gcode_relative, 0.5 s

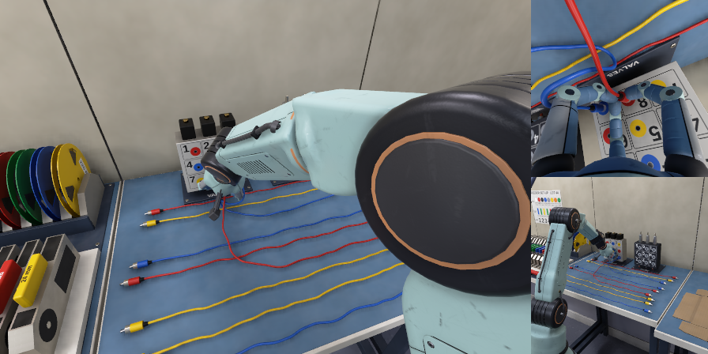R 610 126 53, 66 -1 -76, 63 55 55, 7, tips 0 -10 130, 13 9 135, -8 -3 130. Base. Head -18 38. Camera 74 184 488, 75 -24 -61, -31 -95 0

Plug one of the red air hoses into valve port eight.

G91 G1 X9.3 Y-0.1 Z0.1 A0.0 B0.0 C0.0 S17.2
M100 (base) -0.2 0.1 0.0
